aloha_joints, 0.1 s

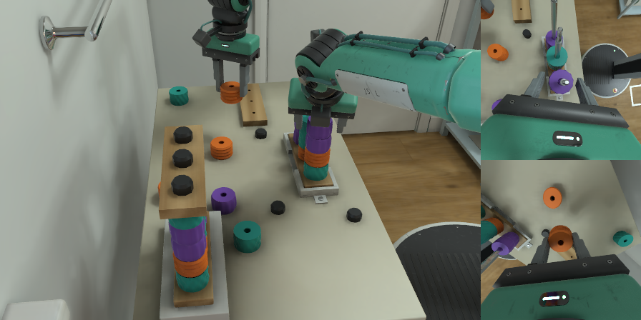R joints 102 12 -110 68 -73 79 -15, 706 -44 127, 1 0 -100, 92 -39 1, 46. L joints 109 47 -115 110 123 -51 130, 533 121 140, -7 -52 -85, -99 15 -1, 64. Torso joints 527. Base. Camera 645 881 616, 4 -80 -59, -100 -4 -2
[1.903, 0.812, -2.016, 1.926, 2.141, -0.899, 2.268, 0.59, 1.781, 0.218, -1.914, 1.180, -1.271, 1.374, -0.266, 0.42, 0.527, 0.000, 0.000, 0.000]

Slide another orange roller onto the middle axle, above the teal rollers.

[1.901, 0.836, -2.011, 1.912, 2.146, -0.946, 2.216, 0.59, 1.827, 0.208, -1.891, 1.259, -1.252, 1.398, -0.182, 0.33, 0.527, 0.000, 0.000, 0.000]
